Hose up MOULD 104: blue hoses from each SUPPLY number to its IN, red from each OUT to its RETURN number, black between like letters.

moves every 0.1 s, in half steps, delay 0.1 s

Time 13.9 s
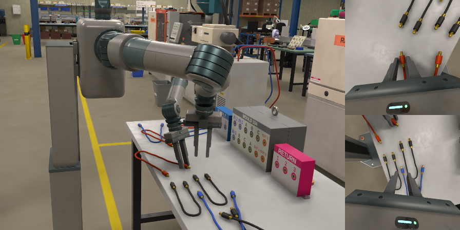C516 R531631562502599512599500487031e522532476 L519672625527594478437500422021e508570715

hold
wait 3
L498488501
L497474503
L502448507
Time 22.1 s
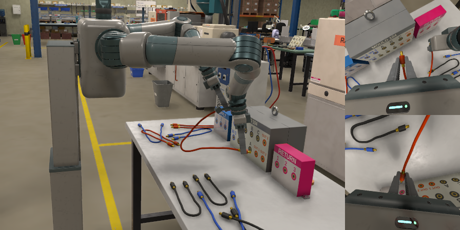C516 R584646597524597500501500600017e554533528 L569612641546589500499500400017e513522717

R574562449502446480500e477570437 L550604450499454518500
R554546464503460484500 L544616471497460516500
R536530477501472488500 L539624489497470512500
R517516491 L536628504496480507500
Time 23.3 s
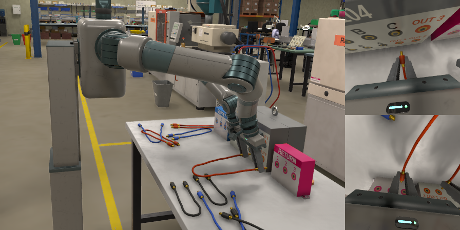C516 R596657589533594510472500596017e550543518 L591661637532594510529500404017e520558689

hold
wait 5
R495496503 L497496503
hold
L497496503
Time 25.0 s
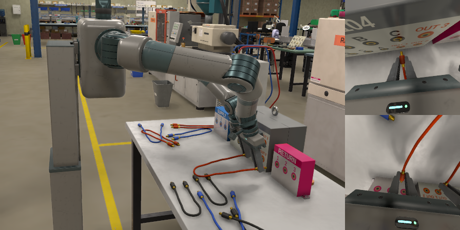C516 R596657589533594510472500596017e550543518 L594661639534594510529500404017e520559688

L519498508
L517496507501500498500
L519496508
L519496508
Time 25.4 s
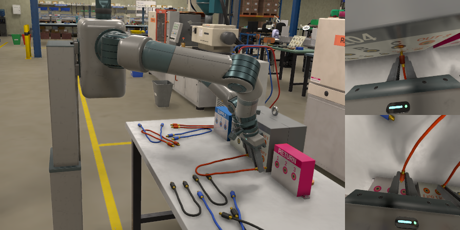C516 R596656589533594510472500596017e550543518 L598661640534594511529500404017e520560686

hold
L512498508
hold
hold
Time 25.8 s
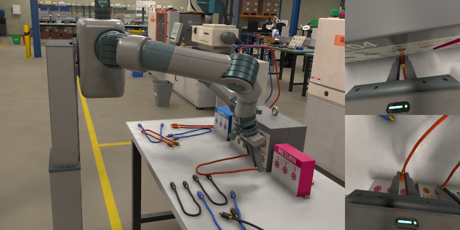C516 R595656589533594510472500596017e550543518 L599661640534594511529500404017e520560685

hold
L510498507
L519498508
R499498502 L532498512
L543498517
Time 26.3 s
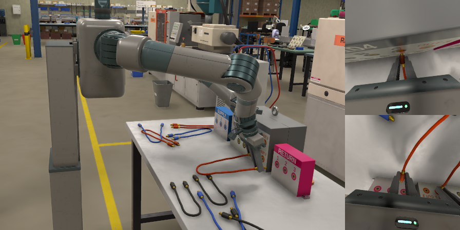C516 R595656589533594510472500596017e550543518 L600661640532594511529501404017e520561683

L545498517
hold
L524498511
L508498507
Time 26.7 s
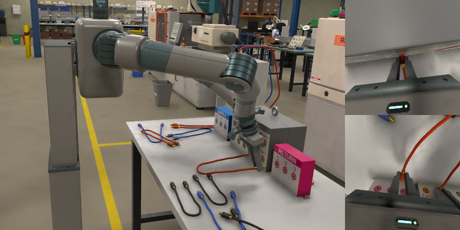C516 R595656589533594510472500596017e550543518 L601661640531594510529501404017e520562681

L499498504
L491498502
L490498499
hold
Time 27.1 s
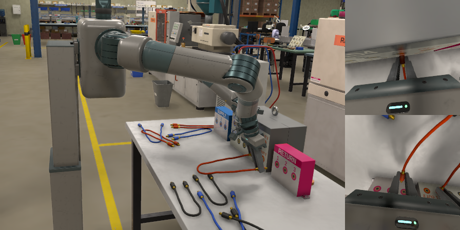C516 R596657589533594509472500596017e551543518 L601661640534594510529500404017e520560685

hold
hold
hold
hold
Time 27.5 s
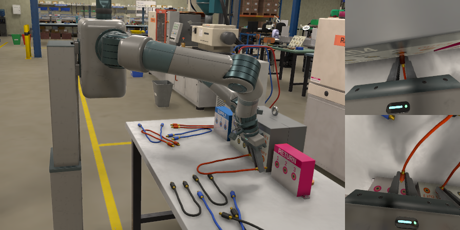C516 R596657589533594510472500596017e550543518 L601661640534593511529500404017e520560685

hold
L494498500500500500515
L496496501
L497486503
R499498504 L495474503
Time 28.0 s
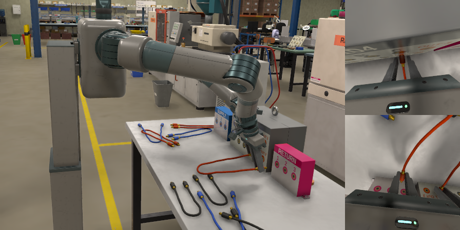C516 R596656589533594510472500596017e550542518 L600661640534593511529500404032e520560685

R507498512500498500500 L479460506
R517496526 L457452510
R529494536 L428458518
R534494541 L405470524
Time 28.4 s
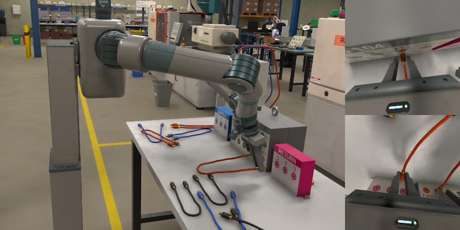C516 R599656592533594510471500596017e552543521 L595654642535593511529500404032e520554692

R530496532 L405486524
R521498521 L423492519
R512498508 L453498511
L478498504
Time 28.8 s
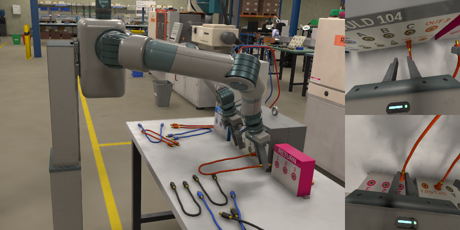C516 R603656597533594510471500596017e553543526 L582652645535593511529500404032e518550702

hold
hold
hold
hold
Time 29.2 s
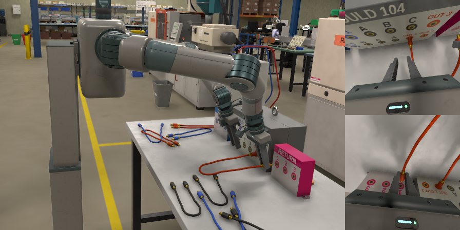C516 R604656596533594510471500596017e553543526 L581652645534593511529500404032e518550703

R511498505
R524498509501500498500
R530498511
R524498509
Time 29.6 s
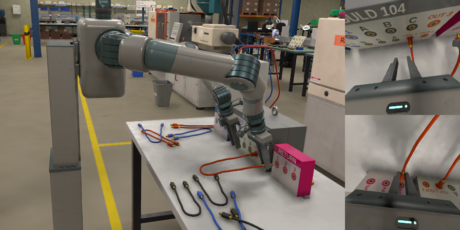C516 R606656597533594510471500596017e554544528 L581652645534593511529500404032e518550703

R519496508
R517496507
hold
hold
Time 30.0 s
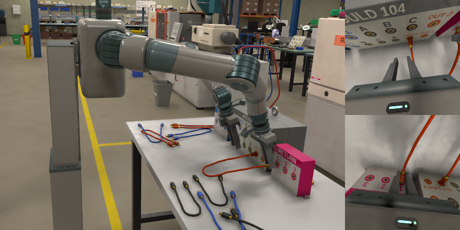C516 R610657598533594510471500596017e554544530 L581652645534593511529500404032e518550703

hold
hold
R513496506
R526496510
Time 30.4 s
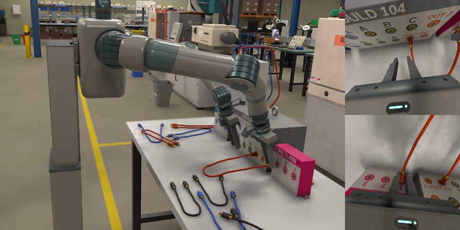C516 R611656599533594510471500596017e554544531 L581652645534593511529500404032e518550703

R540498514
R545498516
R547498516
hold
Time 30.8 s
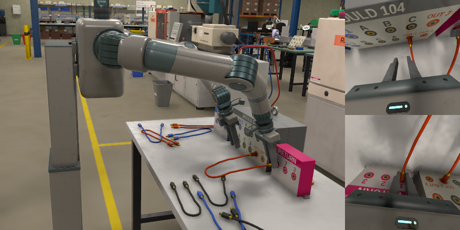C516 R613656599530595509471500596017e555545534 L580652645535593511529500404032e518550702

R524498509
R509498505
R499498502e498494485
R492498500e497492482
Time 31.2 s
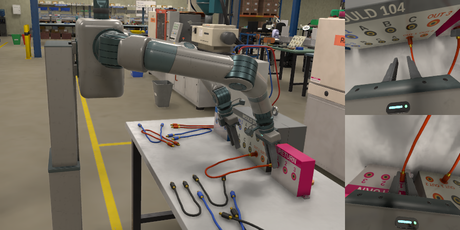C516 R613656599532594509471500596017e555545534 L581653645534593511529500404032e518551702

R491498502
hold
hold
hold
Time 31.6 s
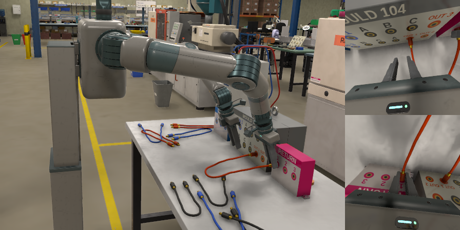C516 R613657599533594510471500596017e555544532 L581652645534593511529500404032e518550703

hold
hold
R495498503500500500515 L483496516496492505500
R497496503 L466492532494482515500
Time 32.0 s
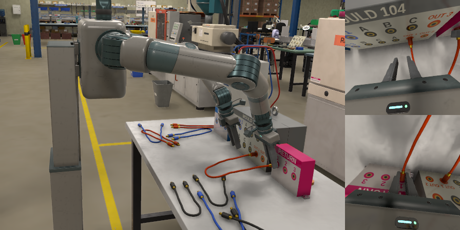C516 R613657599533594510471500596032e555544532 L581652646534594511530500405032e518550703

R498486501 L439486559485466529500
R496474501 L415480581480452540500
R482458497499504502500 L395478600471440548500
R465446492498512506500 L385476608466436551497
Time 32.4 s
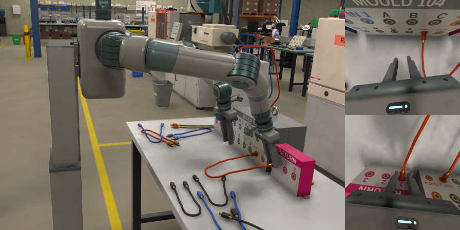C516 R612652599533594509473500596032e555542531 L566649660508600504557499418031e513549717

R432448482498528514500 L379474612458432550500
R400462472497544524500 L379472614453432547500
R373482464497560532500e495482482 L384474612450434542500e373522648
R358498460499570537500e493496475 L392476604451440533500
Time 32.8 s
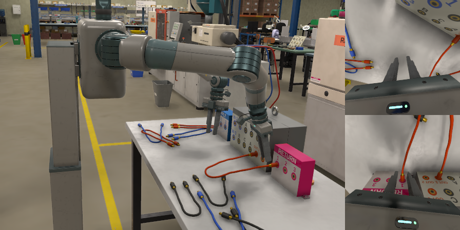C516 R598647595523597502494499600032e554536526 L548646677487597480582499443029e495551743

R352510458503574540500e488508463 L413480583459450525500
R350518456508576542500e482518449 L437484558470464516500
R348524455513576541500 L464490529483480509500
R350528451518576539500
